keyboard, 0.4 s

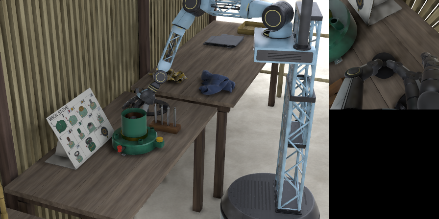R -178 1374 2770, -54 79 -30, -48 0 88, 7, tips 0 -16 175, 30 104 172, 0 15 177, -30 106 171. Base. Camera 1420, 0 43 90, 100 0 0

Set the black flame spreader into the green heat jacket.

> d2 r79 s26 e2 x7 index 0 -3 2 ring 0 -2 2
